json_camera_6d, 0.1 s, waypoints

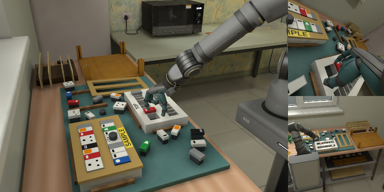R 39 48 831, 1 89 46, -77 -29 56, 34, tips 13 7 104, 13 71 105, 5 36 62. Base. Camera 1321, 0 -89 -46
{"arm": {"position": [0.039, 0.048, 0.831], "rotation": [-0.634, 0.359, -0.685, -0.774, -0.289, 0.564], "gripper": 0.034, "thumb": [0.013, 0.007, 0.104], "index": [0.013, 0.071, 0.105], "middle": [0.005, 0.036, 0.062]}, "base": [0.000, 0.000, 0.000]}

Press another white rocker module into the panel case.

{"arm": {"position": [0.048, 0.064, 0.803], "rotation": [-0.786, 0.288, -0.547, -0.618, -0.360, 0.699], "gripper": 0.033, "thumb": [0.013, 0.008, 0.104], "index": [0.013, 0.071, 0.105], "middle": [0.005, 0.036, 0.062]}, "base": [0.000, 0.000, 0.000]}
